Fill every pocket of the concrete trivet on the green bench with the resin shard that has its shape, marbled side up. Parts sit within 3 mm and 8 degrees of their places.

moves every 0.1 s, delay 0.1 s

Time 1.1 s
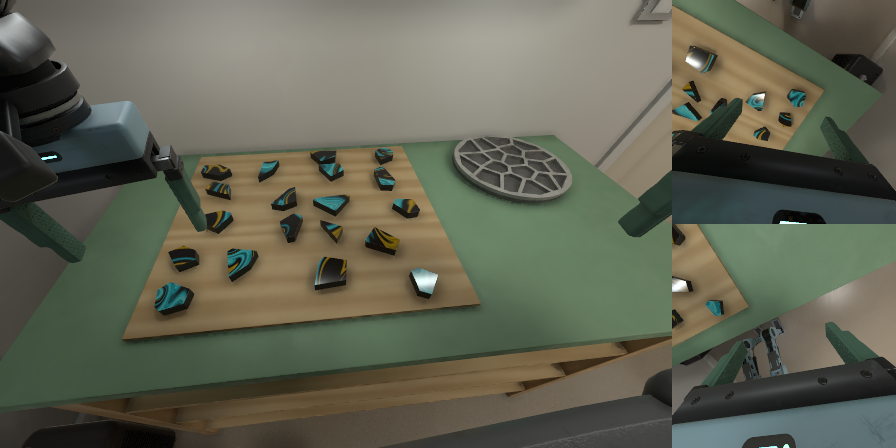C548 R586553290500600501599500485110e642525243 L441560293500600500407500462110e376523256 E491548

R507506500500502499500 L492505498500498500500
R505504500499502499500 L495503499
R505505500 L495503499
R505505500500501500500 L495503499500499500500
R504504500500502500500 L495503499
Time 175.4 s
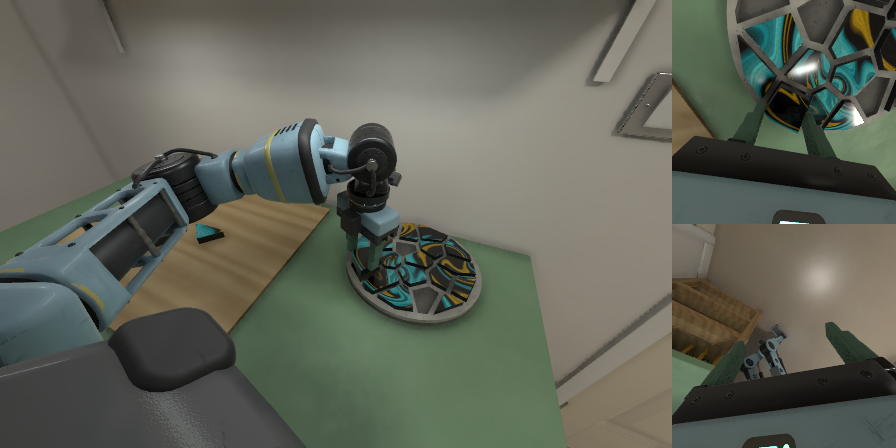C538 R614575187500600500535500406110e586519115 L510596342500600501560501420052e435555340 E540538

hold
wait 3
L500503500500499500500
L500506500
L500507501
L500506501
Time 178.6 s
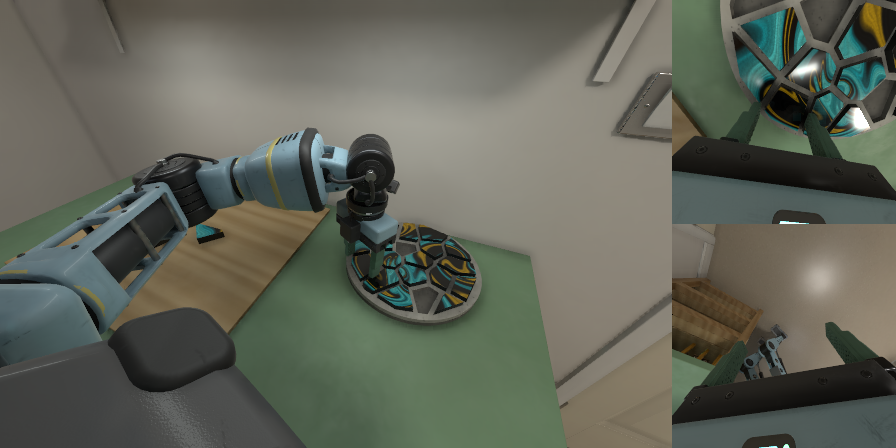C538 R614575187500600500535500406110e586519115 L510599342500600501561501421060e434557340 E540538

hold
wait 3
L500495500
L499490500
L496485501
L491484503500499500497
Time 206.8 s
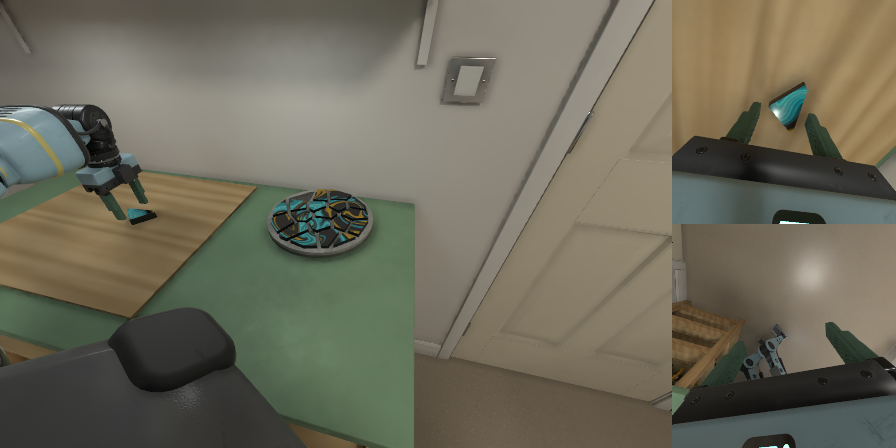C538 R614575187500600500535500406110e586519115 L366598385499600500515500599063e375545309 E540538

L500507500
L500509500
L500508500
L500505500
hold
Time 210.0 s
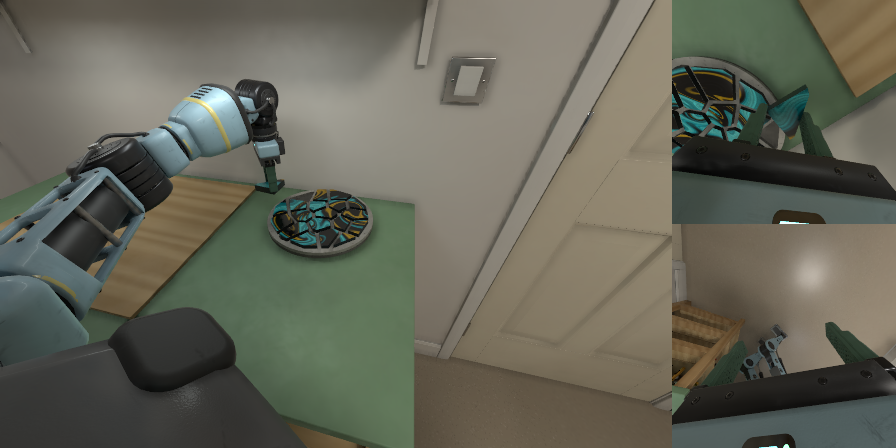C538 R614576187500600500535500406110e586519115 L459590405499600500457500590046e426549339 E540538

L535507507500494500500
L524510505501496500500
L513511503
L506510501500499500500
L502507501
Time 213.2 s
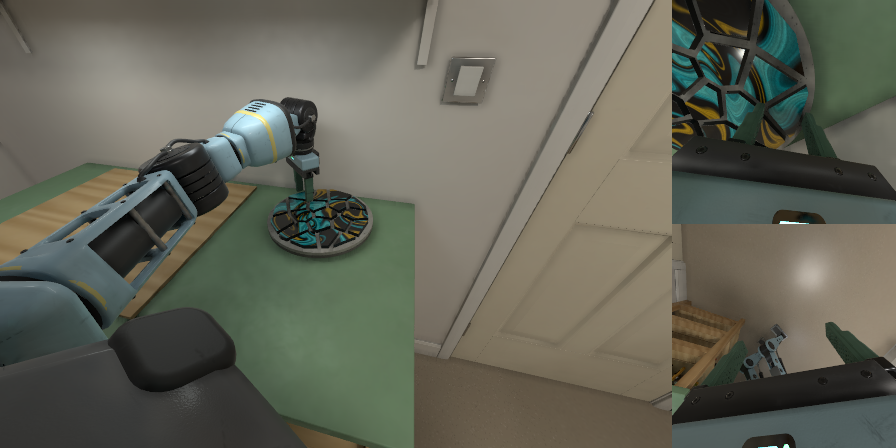C538 R614576187500600500535500406110e586519115 L473600408499600500448500585053e439552340 E540538

L500491500
L500488499
L500485497
L500483494500502500537
L500480482500507500500
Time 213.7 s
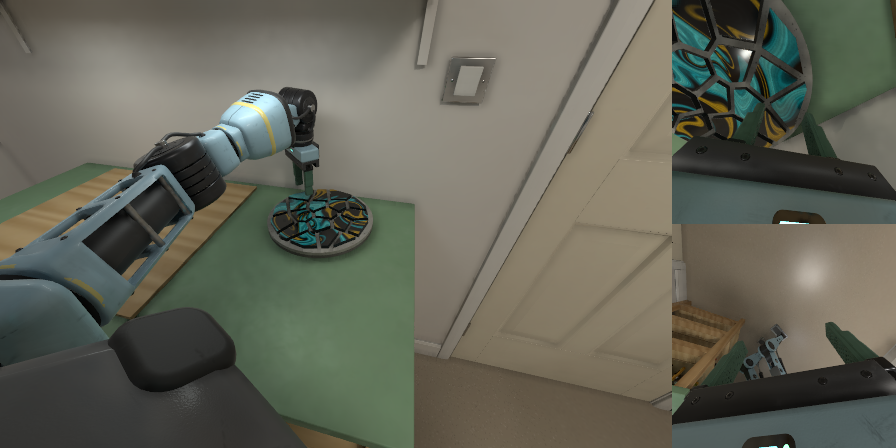C538 R614576187500600500535500406110e586519115 L473593407499600500449499586054e437549340 E540538

L500479469500512500500
L499480459500515500500
L499482453499517500500
L499482447499519500500
L500481439499522500500
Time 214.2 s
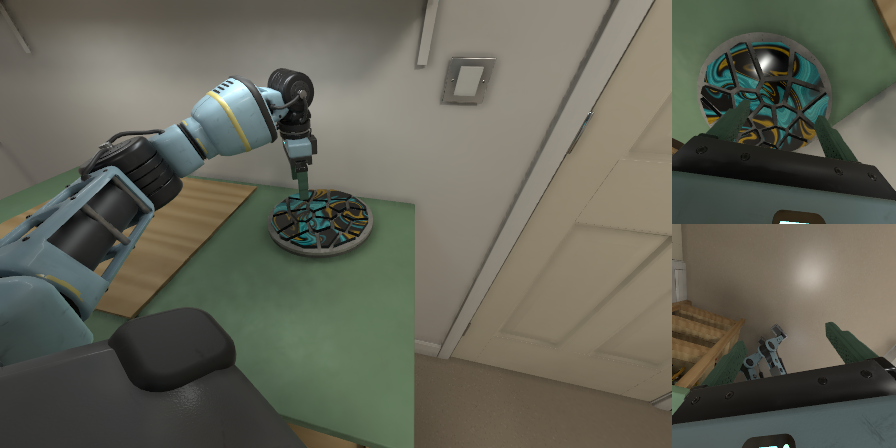C538 R614576187500600500535500406110e586519115 L474581384499600501476498597090e417549337 E540538

L500480432499525500500
L500481426499527500500e473490490
L499482424498528500500e478485491
L499484426498527500500
L499488433498525501500
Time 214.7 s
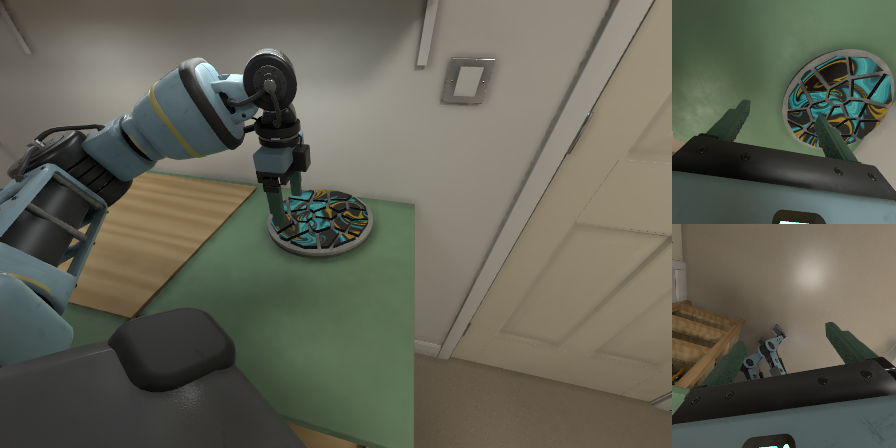C538 R614576187500600500535500406110e587519116 L474571345500600502526498597090e404545332 E540538

Re500500500 L500491442499522501500e497490498
L500495453499518500500e499489498
L500498466498512500500
L500500480498507500500
L501500492499503500500
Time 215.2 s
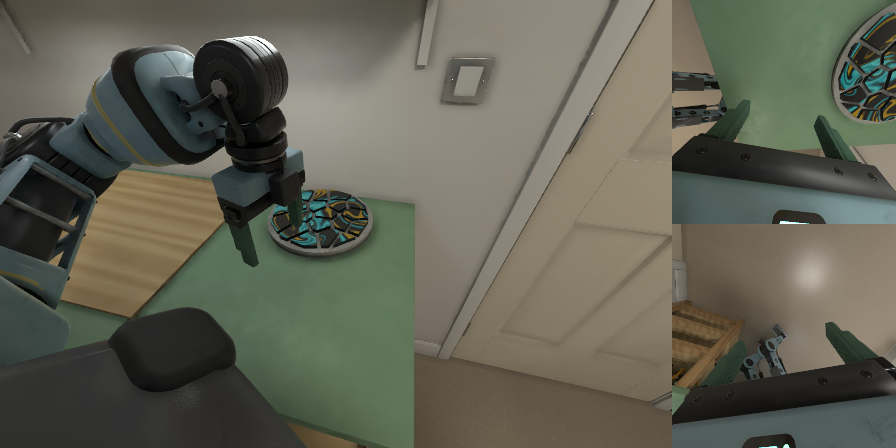C538 R614576187500600500535500406110e587519115 L474569323500600501552499585090e403541332 E540538

L501500498
hold
hold
hold
hold
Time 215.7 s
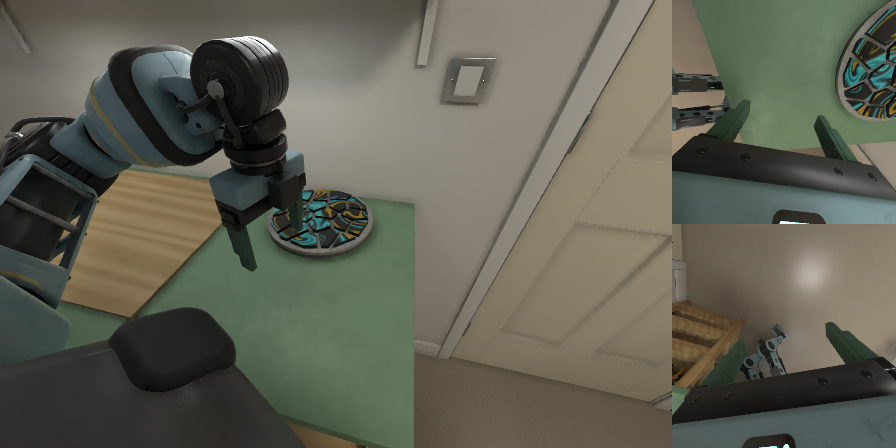C538 R614576187500600500535500406110e587519115 L475569322500600501553499585090e404541332 E540538

hold
hold
hold
hold
hold
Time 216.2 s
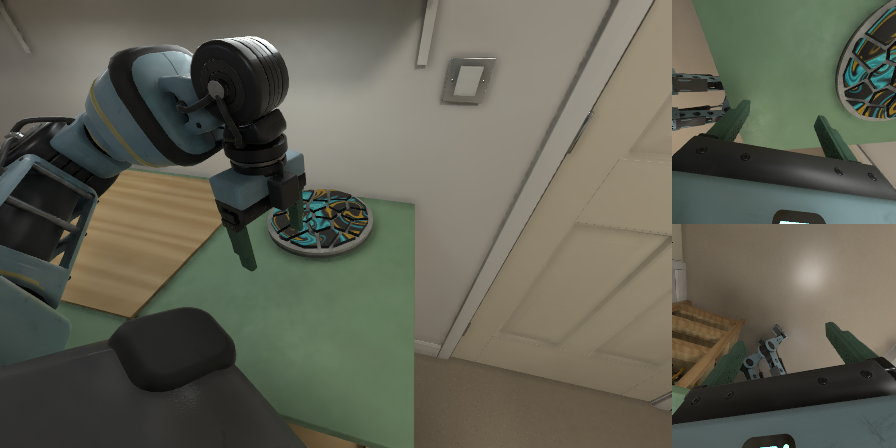C538 R614576187500600500535500406110e587519115 L475569322500600501553499585090e404541332 E540538

done
